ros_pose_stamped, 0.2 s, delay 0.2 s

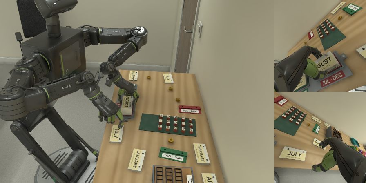R 418 -193 144, -1 1 -100, 100 1 -1, 76, tips 15 1 125, 24 92 126, 6 92 126, -10 40 66, -22 39 59. L 379 80 62, -1 2 -100, -95 -33 0, 54, tips 14 -11 124, 24 -80 125, 6 -80 125, -10 -42 56, -22 -42 51. Base. Camera 830 -966 880, -30 78 -55, 93 37 3
right_pose: {position: {x: 0.4177, y: -0.1926, z: 0.1437}, orientation: {x: -0.702, y: -0.712, z: 0.000, w: 0.006}}
right_gripper: {position: 0.0760}
right_thumb: {thumb_x: 0.0151, thumb_y: 0.0011, thumb_z: 0.1246}
right_index: {index_x: 0.0239, index_y: 0.0919, index_z: 0.1258}
right_middle: {middle_x: 0.0062, middle_y: 0.0923, middle_z: 0.1258}
right_ring: {ring_x: -0.0099, ring_y: 0.0402, ring_z: 0.0658}
right_little: {little_x: -0.0216, little_y: 0.0391, little_z: 0.0594}
left_pose: {position: {x: 0.3794, y: 0.0802, z: 0.0618}, orientation: {x: -0.814, y: 0.581, z: 0.009, w: 0.005}}
left_gripper: {position: 0.0541}
left_thumb: {thumb_x: 0.0144, thumb_y: -0.0107, thumb_z: 0.1244}
left_index: {index_x: 0.0238, index_y: -0.0797, index_z: 0.1254}
left_middle: {middle_x: 0.0064, middle_y: -0.0798, middle_z: 0.1251}
left_ring: {ring_x: -0.0099, ring_y: -0.0424, ring_z: 0.0560}
left_little: {little_x: -0.0219, little_y: -0.0422, little_z: 0.0508}
base: {forward: 0.0000, left: 0.0000, turn_left: 0.000}

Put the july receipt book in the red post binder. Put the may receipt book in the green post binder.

right_pose: {position: {x: 0.4121, y: -0.1393, z: 0.0992}, orientation: {x: -0.625, y: -0.780, z: -0.003, w: 0.006}}
right_gripper: {position: 0.0763}
right_thumb: {thumb_x: 0.0152, thumb_y: 0.0009, thumb_z: 0.1246}
right_index: {index_x: 0.0239, index_y: 0.0922, index_z: 0.1257}
right_middle: {middle_x: 0.0059, middle_y: 0.0923, middle_z: 0.1260}
right_ring: {ring_x: -0.0099, ring_y: 0.0401, ring_z: 0.0653}
right_little: {little_x: -0.0215, little_y: 0.0392, little_z: 0.0595}
left_pose: {position: {x: 0.3831, y: 0.0933, z: 0.0921}, orientation: {x: -0.816, y: 0.578, z: 0.011, w: 0.005}}
left_gripper: {position: 0.0771}
left_thumb: {thumb_x: 0.0144, thumb_y: -0.0001, thumb_z: 0.1244}
left_index: {index_x: 0.0238, index_y: -0.0931, index_z: 0.1253}
left_middle: {middle_x: 0.0065, middle_y: -0.0922, middle_z: 0.1251}
left_ring: {ring_x: -0.0099, ring_y: -0.0411, ring_z: 0.0624}
left_little: {little_x: -0.0220, little_y: -0.0409, little_z: 0.0549}
base: {forward: 0.0001, left: 0.0000, turn_left: 0.000}
